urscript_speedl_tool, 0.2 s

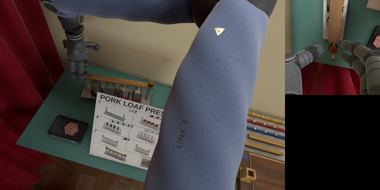R -184 617 515, -1 100 0, -8 0 -100, 39, tips 0 -32 177, 15 29 178, -15 31 178. Base. Camera 1608, 11 83 55, 99 -13 0

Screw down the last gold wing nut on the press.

speedl(in_tool([0.000, 0.000, 0.000, 0.00, 0.00, 0.00]), a=5)
rq_move(185)
set_thumb([0.000, -0.005, 0.001])
set_index([0.000, 0.000, 0.000])
set_middle([0.000, 0.000, 0.000])
set_base([0.000, 0.000, 0.00])
